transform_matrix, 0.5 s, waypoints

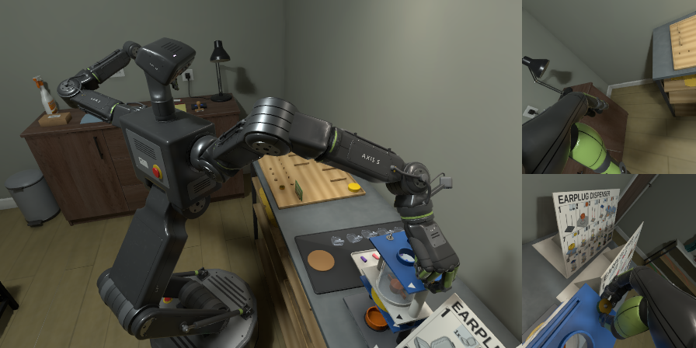R 117 -768 273, 0 2 -100, -41 -91 -2, 14, tips 13 33 124, 24 64 125, 6 60 125, -10 42 56, -22 42 51. L 311 483 385, 0 0 -100, -100 0 0, 96, tips 15 12 123, 21 -106 124, 4 -106 125, -13 -107 122, -28 -104 102. Base. Camera -415 -793 815, 61 57 -55, 67 -74 -3
right matrix: 0.914 -0.406 0.004 0.117 -0.406 -0.913 0.022 -0.768 -0.005 -0.022 -1.000 0.273; gripper: 0.014; thumb: 0.013 0.033 0.124; index: 0.024 0.064 0.125; middle: 0.006 0.060 0.125; ring: -0.010 0.042 0.056; little: -0.022 0.042 0.051
left matrix: 0.000 -1.000 0.002 0.311 -1.000 0.000 0.000 0.483 0.000 -0.002 -1.000 0.385; gripper: 0.096; thumb: 0.015 0.012 0.123; index: 0.021 -0.106 0.124; middle: 0.004 -0.106 0.125; ring: -0.013 -0.107 0.122; little: -0.028 -0.104 0.102
base: 0.000 0.000 0.000

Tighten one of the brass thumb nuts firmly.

right matrix: 0.445 -0.895 0.005 0.118 -0.895 -0.445 0.028 -0.769 -0.023 -0.017 -1.000 0.273; gripper: 0.000; thumb: 0.021 0.061 0.112; index: 0.021 0.048 0.120; middle: 0.006 0.049 0.120; little: -0.021 0.041 0.053
left matrix: 0.000 -1.000 0.000 0.312 -1.000 0.000 -0.001 0.482 0.001 0.000 -1.000 0.386
base: 0.000 0.001 0.000
